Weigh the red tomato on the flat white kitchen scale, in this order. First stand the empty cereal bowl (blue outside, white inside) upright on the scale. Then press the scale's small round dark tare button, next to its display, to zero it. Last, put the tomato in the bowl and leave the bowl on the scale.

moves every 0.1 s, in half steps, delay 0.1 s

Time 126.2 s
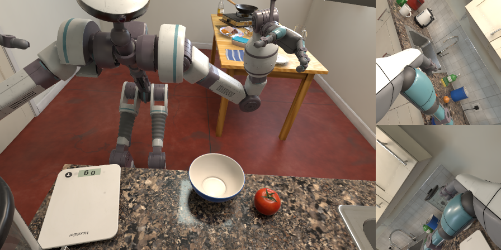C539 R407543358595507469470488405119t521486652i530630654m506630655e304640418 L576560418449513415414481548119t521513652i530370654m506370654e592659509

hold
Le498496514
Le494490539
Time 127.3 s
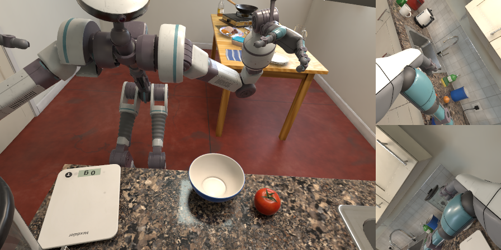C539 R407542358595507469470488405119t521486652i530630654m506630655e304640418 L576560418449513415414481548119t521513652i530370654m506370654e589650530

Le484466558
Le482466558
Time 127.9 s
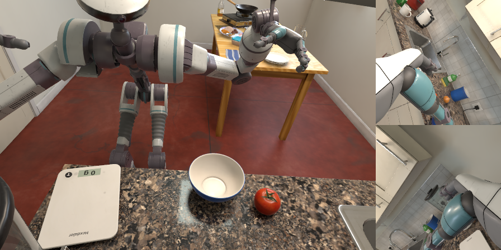C539 R407542358595507469470488405119t521486652i530630654m506630655e304640418 L576560418449513415414481548119t521513652i530370654m506370654e584640548

Le477454553
Le476450551
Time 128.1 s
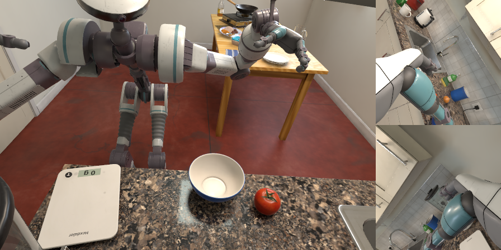C539 R407543358595507469470488405119t521486652i530630654m506630655e304640418 L576560418449513415414481548119t521513652i530370654m506370654e582635553

Le480460542
hold
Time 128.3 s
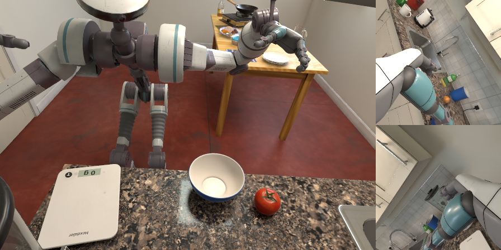C539 R407542358595507469470488405119t521486652i530630654m506630655e304640418 L576560418449513415414481548119t521513652i530370654m506370654e580630558

hold
hold
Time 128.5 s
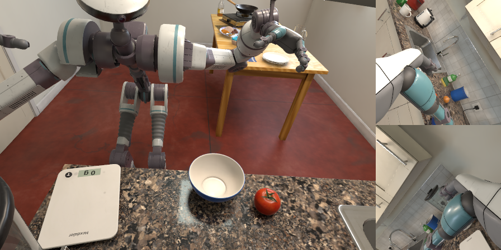C539 R407543358595507469470488405119t521486652i530630654m506630655e304640418 L576560418449513415414481548119t521513652i530370654m506370654e578628561

hold
hold
L497506486499504493500t500498501i500502501m500502500
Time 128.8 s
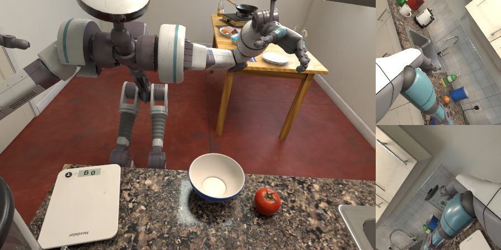C539 R407543358595507469470488405119t521486652i530630654m506630655e304640418 L577560418449513415414481548119t521513652i530370654m506370654e578628561

L498514469496510483500t500495501i500506501m500506500
L499520452495514476500t500491501i500509501m500509500
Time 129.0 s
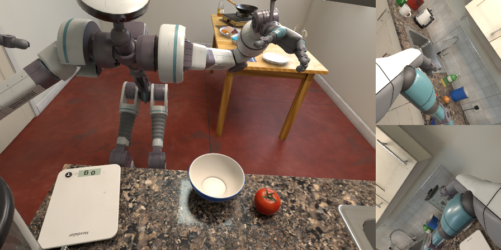C539 R407542358595507469470488405119t521486652i530630654m506630655e304640418 L576560417449513415414482549119t521513652i530371654m506370654e579628561

L500524444493516471500t500490501i500510500m500511500
L495526439493518466500t500489500i500510500m500511500
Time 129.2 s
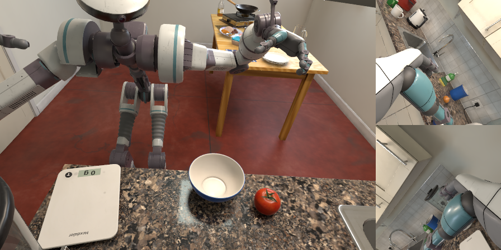C539 R407543358595507469470488405119t521486652i530630654m506630655e304640418 L576562413446516417416490553112t522508653i530377655m506375654e581629557

L493528440493518465500t500489500i500510500m500511500e529504462
L490528441493518465500t500489500i500510500m500511500e529500462
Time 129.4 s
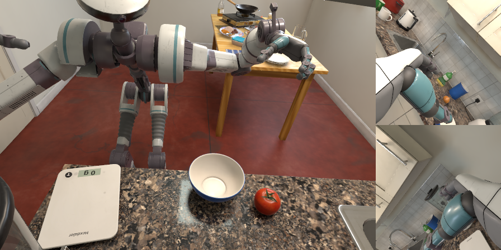C539 R407543358595507469470488405119t521486652i530630654m506630655e304640418 L576565407443521421419501559098t522501653i530383655m506382654e584631553

L489528445491518466500t500489500i500510500m500511500e525500461
L488528447491518466500t500489500i500511500m500511500
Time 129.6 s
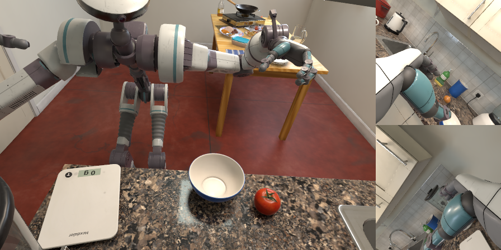C539 R407542358595507469470488405119t521486652i530630654m506630655e304640418 L574568401441526424424512564085t522495653i530390655m506389654e587631549

L487528449493518466500t500490500i500511500m500511500
L482528451493518466500t500490500i500511500m500511500
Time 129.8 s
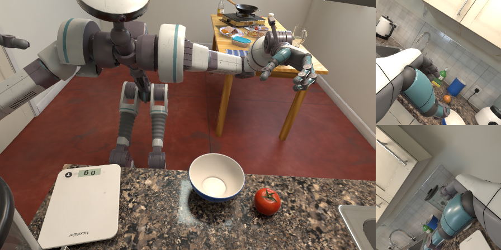C539 R407543358595507469470488405119t521486652i530630654m506630655e304640418 L573571395439531427430524568071t522488653i530396655m506396654e590631545

L481528453493518466500t500491500i500511500m500511500
L478530456491518464500t500491500i500505500m500506500
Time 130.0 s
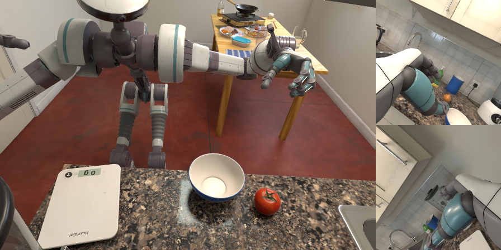C539 R407543358595507469470488405119t521486652i530630654m506630655e304640418 L571574390439537430438533572059t522482653i530403655m506403655e593631541

L476528459491518464500t500492500i500506500m500505500
L473530460493518466500t500497500m500504500e522492468
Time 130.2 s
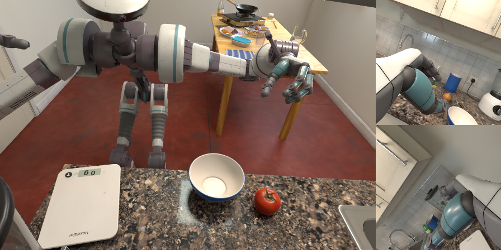C539 R407543358595507469470488405119t521486652i530630654m506630655e304640418 L569577386439543433448542574047t522477653i530409655m506409655e595631537

L470530463493518466500t500497500
L467532466493518465500t500493499i500506499m500503500
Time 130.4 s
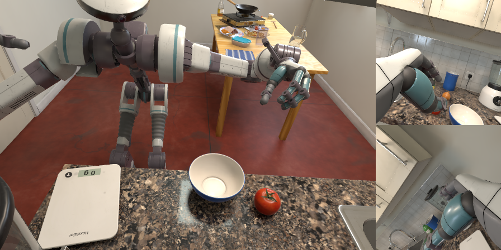C539 R407543358595507469470488405119t521486652i530630654m506630655e304640418 L567581382441548436458550576041t522473653i530411655m506411654e597631533

L465530470491518464500t500499500i500501500m500501500
L462530471493518465500
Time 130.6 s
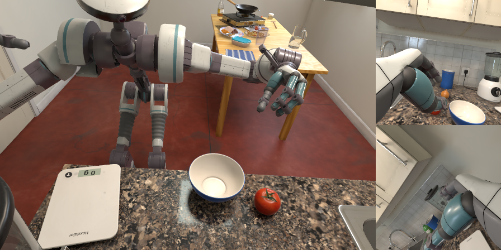C539 R407543358595507469470488405119t521486652i530630654m506630655e304640418 L563584378443554438470556577038t522471653i530413655m506413654e599630530

L459530474493518466500t500502500
L457532479493520466500
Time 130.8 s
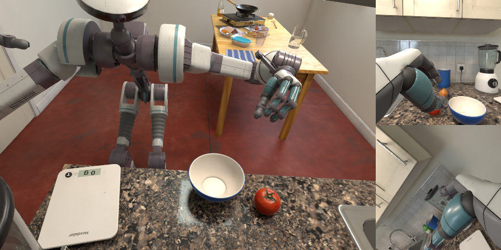C539 R407543358595507469470488405119t521486652i530630654m506630655e304640418 L560587376446559440482561577036t522470653i530414655m506413654e601629526

L453534482493520466500
L449534487493518465500e516482472
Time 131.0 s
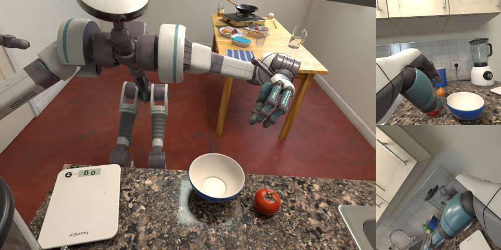C539 R407543358595507469470488405119t521486652i530630654m506630655e304640418 L556591373450564442495565576037t522471653i530413655m506413654e603629522

L446532488493518465500e517478475
L446532494494518467500e515480476
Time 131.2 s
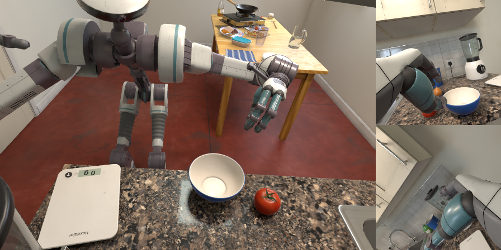C539 R407543358595507469470488405119t521486652i530630654m506630655e304640418 L551594372454568443508567574037t522471653i530413655m506413654e605627519

L450528496493516471500e512482477
L460524498494512478500
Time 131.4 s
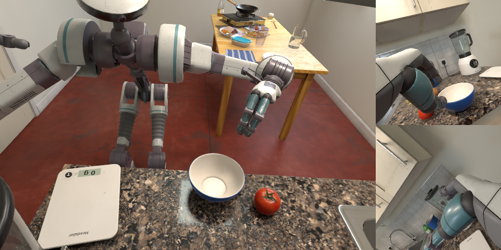C539 R407542358595507469470488405119t521486652i530630654m506630655e304640418 L545598371459572445520567572037t522471653i530413655m506413654e606625517

L470516498496510483500
L485508500
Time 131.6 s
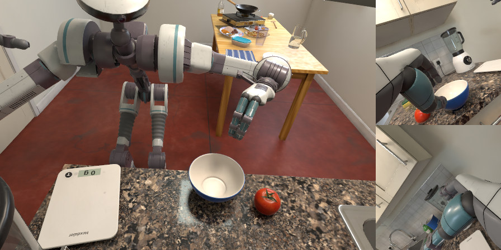C539 R407543358595507469470488405119t521486652i530630654m506630655e304640418 L541601371463575444529566569037t522471653i530413655m506413654e607624515

hold
hold
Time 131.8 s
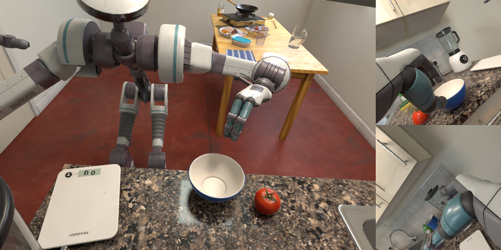C539 R407543358595507469470488405119t521486652i530630654m506630655e304640418 L539602371465576445534565568037t522471653i530413655m506413654e608623514

hold
L497520488t500497500i500503500m500503500
L492540473m500501500
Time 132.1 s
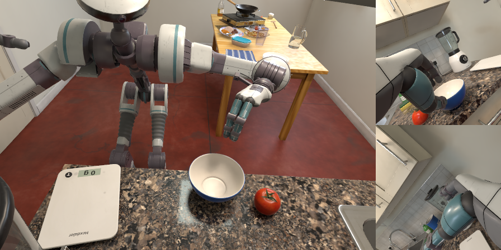C539 R407543358595507469470488405119t521486652i530630654m506630655e304640418 L539602371464576445533565568037t522471653i530413655m506413654e608623514

L491554466t501486498i500510498m500505499
L491554466t500499500i500503500m500502500
